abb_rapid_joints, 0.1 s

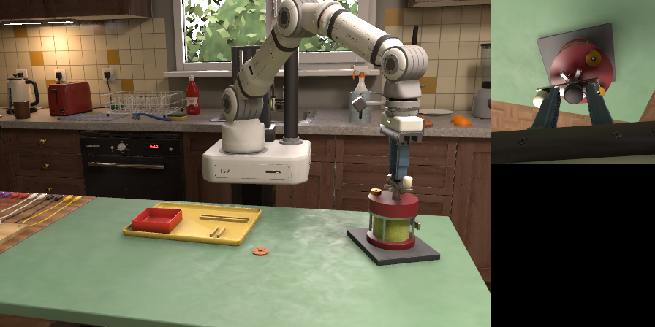R joints -39 47 66 0 67 -64, 581 424 179, 0 0 -100, -98 -22 0, 33. Torso joints 535. Base. Camera 1568 271 438, -96 -17 -24, -17 99 -2
MoveAbsJ [-39.2,46.7,66.4,0.0,67.0,-63.5], vmax, fine, tool0;
g_MoveTo 32.8;
Set_torso [535.4];
Set_base [0.0,0.0,0.0];

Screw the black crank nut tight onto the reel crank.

MoveAbsJ [-39.2,46.7,66.4,-0.1,67.0,-93.0], vmax, fine, tool0;
Set_base [0.1,0.0,0.0];
